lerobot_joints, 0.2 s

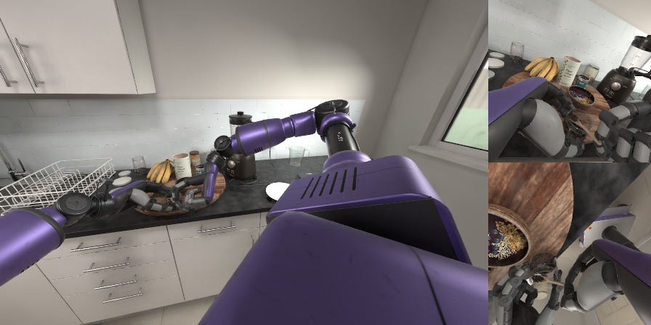R joints -29 110 20 112 -32 48 -36, 687 -395 114, 54 81 -22, -49 10 -87, 0, tips 29 71 195, 33 93 198, 12 79 110, -17 75 98, -39 74 89. L joints 83 -5 -85 56 115 -33 24, 761 -417 71, -48 -67 -56, -81 58 0, 74, tips 26 -30 218, 41 -132 220, 11 -129 219, -17 -75 98, -39 -74 89. Torso joints 409. Camera 109 -77 569, 50 -76 -41, -83 -55 1
{"right_j1.pos": -28.5, "right_j2.pos": 109.9, "right_j3.pos": 20.3, "right_j4.pos": 112.1, "right_j5.pos": -32.1, "right_j6.pos": 48.0, "right_j7.pos": -36.4, "right_grip.pos": 0, "right_thumb_x.pos": 29.1, "right_thumb_y.pos": 71.2, "right_thumb_z.pos": 194.7, "right_index_x.pos": 33.1, "right_index_y.pos": 93.3, "right_index_z.pos": 198.3, "right_middle_x.pos": 11.6, "right_middle_y.pos": 79.1, "right_middle_z.pos": 110.0, "right_ring_x.pos": -17.2, "right_ring_y.pos": 74.9, "right_ring_z.pos": 97.9, "right_little_x.pos": -38.6, "right_little_y.pos": 73.7, "right_little_z.pos": 89.2, "left_j1.pos": 82.9, "left_j2.pos": -5.4, "left_j3.pos": -85.0, "left_j4.pos": 56.2, "left_j5.pos": 115.2, "left_j6.pos": -32.8, "left_j7.pos": 24.2, "left_grip.pos": 44, "left_thumb_x.pos": 25.9, "left_thumb_y.pos": -29.7, "left_thumb_z.pos": 217.7, "left_index_x.pos": 41.4, "left_index_y.pos": -131.5, "left_index_z.pos": 219.7, "left_middle_x.pos": 11.4, "left_middle_y.pos": -129.3, "left_middle_z.pos": 219.4, "left_ring_x.pos": -17.5, "left_ring_y.pos": -75.1, "left_ring_z.pos": 97.7, "left_little_x.pos": -38.9, "left_little_y.pos": -73.7, "left_little_z.pos": 89.0, "t1.pos": 408.9}

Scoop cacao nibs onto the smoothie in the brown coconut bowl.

{"right_j1.pos": -21.6, "right_j2.pos": 109.3, "right_j3.pos": 15.0, "right_j4.pos": 117.5, "right_j5.pos": -40.5, "right_j6.pos": 42.5, "right_j7.pos": -33.4, "right_grip.pos": 0, "right_thumb_x.pos": 31.9, "right_thumb_y.pos": 85.6, "right_thumb_z.pos": 187.9, "right_index_x.pos": 34.5, "right_index_y.pos": 79.9, "right_index_z.pos": 190.8, "right_middle_x.pos": 11.6, "right_middle_y.pos": 79.2, "right_middle_z.pos": 110.0, "right_ring_x.pos": -17.4, "right_ring_y.pos": 75.4, "right_ring_z.pos": 97.3, "right_little_x.pos": -37.8, "right_little_y.pos": 73.6, "right_little_z.pos": 89.3, "left_j1.pos": 83.0, "left_j2.pos": -5.3, "left_j3.pos": -85.3, "left_j4.pos": 56.6, "left_j5.pos": 114.9, "left_j6.pos": -32.3, "left_j7.pos": 24.7, "left_grip.pos": 35, "left_thumb_x.pos": 25.5, "left_thumb_y.pos": -45.6, "left_thumb_z.pos": 215.7, "left_index_x.pos": 40.2, "left_index_y.pos": -122.6, "left_index_z.pos": 218.5, "left_middle_x.pos": 11.2, "left_middle_y.pos": -122.1, "left_middle_z.pos": 217.2, "left_ring_x.pos": -18.1, "left_ring_y.pos": -75.1, "left_ring_z.pos": 97.6, "left_little_x.pos": -38.2, "left_little_y.pos": -73.6, "left_little_z.pos": 89.1, "t1.pos": 408.9}
